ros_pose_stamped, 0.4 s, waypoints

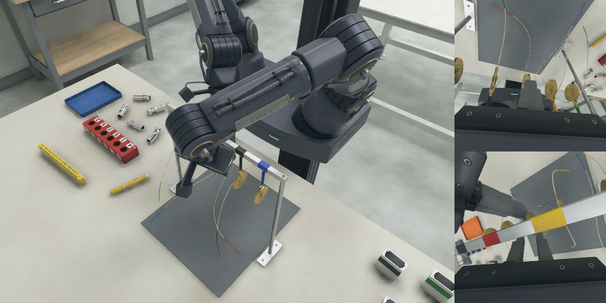R 445 105 1092, 29 33 -90, -26 -88 -41, 20. L 498 110 1088, -40 -22 -89, 30 -95 10, 0. Base. Camera 845 476 1654, -51 -47 -72, -68 73 0
right_pose: {position: {x: 0.4447, y: 0.1046, z: 1.0920}, orientation: {x: -0.961, y: 0.158, z: -0.118, w: 0.193}}
right_gripper: {position: 0.0200}
left_pose: {position: {x: 0.4984, y: 0.1096, z: 1.0879}, orientation: {x: 0.962, y: 0.139, z: -0.221, w: 0.082}}
left_gripper: {position: 0.0000}
base: {forward: 0.0000, left: 0.0000, turn_left: 0.000}

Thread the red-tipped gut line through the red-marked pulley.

right_pose: {position: {x: 0.4052, y: 0.0892, z: 1.1051}, orientation: {x: -0.950, y: 0.225, z: -0.099, w: 0.194}}
left_pose: {position: {x: 0.5371, y: 0.1088, z: 1.0657}, orientation: {x: 0.970, y: 0.139, z: -0.177, w: 0.094}}
